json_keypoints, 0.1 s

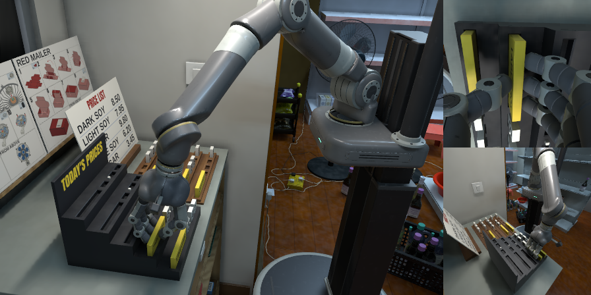R 618 385 945, 19 -3 -98, 97 -15 20, 11, tips 0 -18 176, 30 16 178, 0 16 178, -30 17 178. Base. Camera 478 1088 1541, -1 -89 -46, -100 -1 4
{"arm": {"points": [594.1, 388.7, 1062.3, 602.8, 386.9, 941.7, 632.3, 382.4, 947.7], "thumb": [0.0, -17.9, 175.6], "index": [30.3, 15.7, 177.8], "middle": [0.0, 16.0, 178.1], "ring": [-30.3, 16.6, 178.0]}, "base": [0.0, 0.0, 0.000]}

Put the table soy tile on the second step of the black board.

{"arm": {"points": [594.2, 388.8, 1062.2, 600.8, 387.3, 941.1, 634.5, 382.1, 948.0], "thumb": [0.0, -19.9, 175.6], "index": [30.3, 17.9, 177.8], "middle": [0.0, 18.0, 178.0], "ring": [-30.3, 18.9, 177.8]}, "base": [-0.2, 0.0, 0.000]}
